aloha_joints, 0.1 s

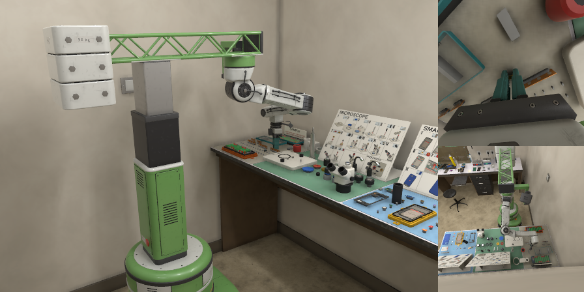R joints 12 75 -107 99 72 -77 -67, 776 280 17, 0 -1 -100, -36 -93 1, 11. Torso joints 399. Base. Camera -643 -1448 671, 49 83 -28, 86 -51 -3
[0.209, 1.307, -1.867, 1.732, 1.252, -1.339, -1.169, 0.11, 0.399, 0.000, 0.000, 0.000]

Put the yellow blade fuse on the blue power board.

[0.215, 1.325, -1.857, 1.758, 1.267, -1.352, -1.161, 0.00, 0.399, 0.000, 0.000, 0.000]
